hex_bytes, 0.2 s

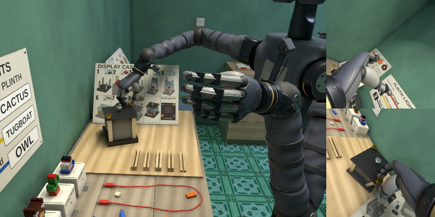R -142 456 1102, 0 100 1, -84 0 -54, 18, tips 15 30 124, 23 63 125, 7 64 125, -10 42 56, -22 41 51. L 47 127 419, -99 -14 9, 6 21 97, 96, tips 15 12 123, 21 -106 124, 4 -106 125, -13 -107 122, -28 -104 102. Base. Camera 608, 1 40 92, 100 -3 0

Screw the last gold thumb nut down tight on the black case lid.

8058018097FE803B8AF75800800800800800800800800800800800800800800800800800800800800800000800800800800800800800800800800800800800800800800800800
